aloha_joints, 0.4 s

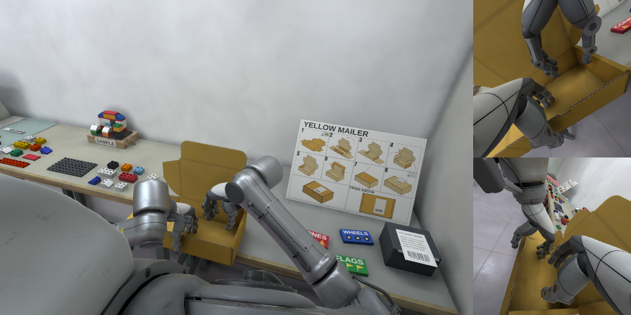R joints 34 35 -37 121 56 -77 -1, 557 -73 889, 0 2 -100, 40 91 2, 49, tips 13 18 134, 25 83 135, 7 84 135, -12 84 132. L joints 28 19 -56 119 5 -100 68, 514 15 830, -7 -6 -100, -100 1 7, 65, tips 12 -13 134, 26 -97 136, 7 -92 136, -11 -89 131. Torso joints 731. Base. Camera 4 -243 1437, 84 20 -50, 26 -96 6
[0.487, 0.323, -0.972, 2.085, 0.090, -1.742, 1.182, 0.63, 0.012, -0.013, 0.134, 0.026, -0.097, 0.136, 0.007, -0.092, 0.136, -0.011, -0.089, 0.131, 0.590, 0.611, -0.654, 2.103, 0.981, -1.345, -0.024, 0.48, 0.013, 0.018, 0.134, 0.025, 0.083, 0.135, 0.007, 0.084, 0.135, -0.012, 0.084, 0.132, 0.731, 0.000, 0.000, 0.000]

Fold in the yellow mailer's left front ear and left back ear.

[0.274, 0.524, -0.796, 2.235, 0.141, -1.401, 1.207, 0.58, 0.013, -0.013, 0.134, 0.025, -0.089, 0.135, 0.007, -0.089, 0.135, -0.011, -0.089, 0.131, 0.521, 0.563, -0.731, 2.001, 0.862, -1.252, -0.082, 0.48, 0.014, 0.018, 0.134, 0.025, 0.083, 0.135, 0.007, 0.084, 0.135, -0.012, 0.084, 0.132, 0.731, 0.000, 0.000, -0.001]
